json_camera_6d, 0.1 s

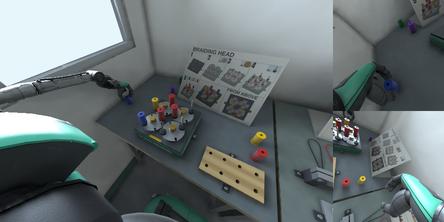R 481 13 279, 8 70 71, -25 -68 69, 37, tips 15 21 124, 24 73 125, 6 73 125, -10 40 66, -21 39 59. L -245 -83 695, 8 70 71, -46 66 -60, 39, tips 15 -20 124, 24 -74 126, 7 -73 126, -10 -40 66, -21 -39 59. Base. Head 31 38. Camera 468, -8 -69 -71
{"right": {"position": [0.481, 0.013, 0.279], "rotation": [-0.965, 0.234, -0.121, -0.251, -0.676, 0.693], "gripper": 0.037, "thumb": [0.015, 0.021, 0.124], "index": [0.024, 0.073, 0.125], "middle": [0.006, 0.073, 0.125], "ring": [-0.010, 0.040, 0.066], "little": [-0.021, 0.039, 0.059]}, "left": {"position": [-0.245, -0.083, 0.695], "rotation": [0.885, 0.276, -0.374, -0.457, 0.658, -0.598], "gripper": 0.039, "thumb": [0.015, -0.020, 0.124], "index": [0.024, -0.074, 0.126], "middle": [0.007, -0.073, 0.126], "ring": [-0.010, -0.040, 0.066], "little": [-0.021, -0.039, 0.059]}, "base": [0.000, 0.000, 0.000], "head": [0.541, 0.664]}

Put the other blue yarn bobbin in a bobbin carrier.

{"right": {"position": [0.481, 0.013, 0.279], "rotation": [-0.965, 0.234, -0.121, -0.251, -0.676, 0.693], "gripper": 0.037, "thumb": [0.015, 0.021, 0.124], "index": [0.024, 0.073, 0.125], "middle": [0.006, 0.073, 0.125], "ring": [-0.010, 0.040, 0.065], "little": [-0.021, 0.039, 0.059]}, "left": {"position": [-0.245, -0.084, 0.695], "rotation": [0.886, 0.276, -0.373, -0.457, 0.659, -0.598], "gripper": 0.035, "thumb": [0.015, -0.022, 0.124], "index": [0.024, -0.070, 0.126], "middle": [0.007, -0.070, 0.126], "ring": [-0.010, -0.040, 0.066], "little": [-0.021, -0.039, 0.059]}, "base": [0.000, 0.000, 0.000], "head": [0.541, 0.664]}
